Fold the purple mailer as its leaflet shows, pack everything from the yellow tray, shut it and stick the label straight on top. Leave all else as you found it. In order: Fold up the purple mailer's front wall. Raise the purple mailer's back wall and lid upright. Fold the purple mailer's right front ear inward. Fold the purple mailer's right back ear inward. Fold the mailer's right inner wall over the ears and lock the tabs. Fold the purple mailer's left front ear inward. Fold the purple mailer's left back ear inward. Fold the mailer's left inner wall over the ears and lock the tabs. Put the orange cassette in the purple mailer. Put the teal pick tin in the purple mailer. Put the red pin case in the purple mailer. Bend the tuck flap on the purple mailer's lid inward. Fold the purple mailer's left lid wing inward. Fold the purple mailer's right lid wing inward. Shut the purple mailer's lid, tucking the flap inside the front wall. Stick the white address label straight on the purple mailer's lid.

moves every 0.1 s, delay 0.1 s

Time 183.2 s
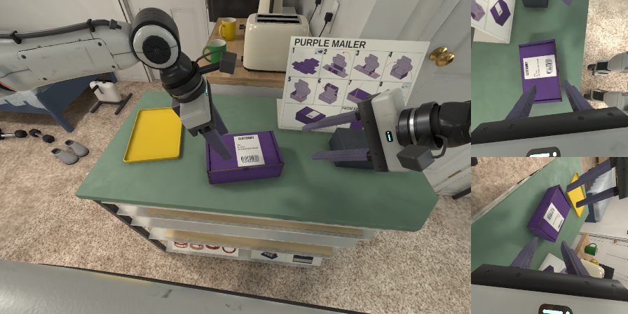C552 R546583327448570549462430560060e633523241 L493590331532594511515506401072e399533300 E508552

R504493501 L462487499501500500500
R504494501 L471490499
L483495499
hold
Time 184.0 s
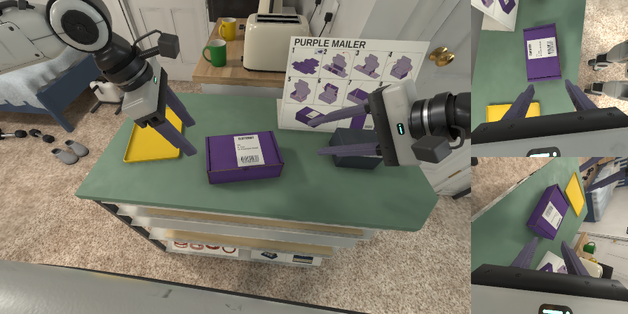C552 R548580327448570549462430560060e634523240 L475584330533594513516508402080e386532289 E508552

hold
R500500499
hold
hold
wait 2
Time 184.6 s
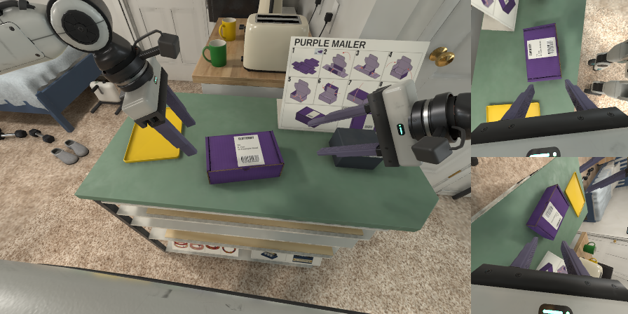C552 R547580327448570549462430560060e634523240 L475584330533594513516508402080e386532289 E508552

hold
hold
hold
hold
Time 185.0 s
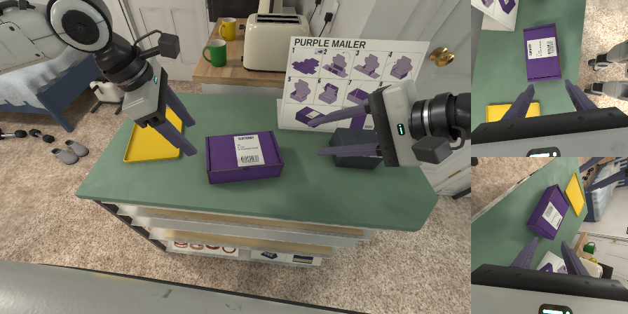C552 R548580327448570549462430560060e634523240 L475584330533594513516508402080e386532289 E508552

hold
hold
hold
hold
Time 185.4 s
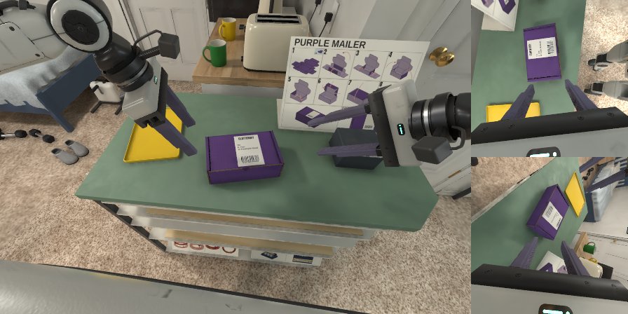C552 R548580327448570549462430560060e634523240 L475584330533594513516508402080e386532289 E508552

done
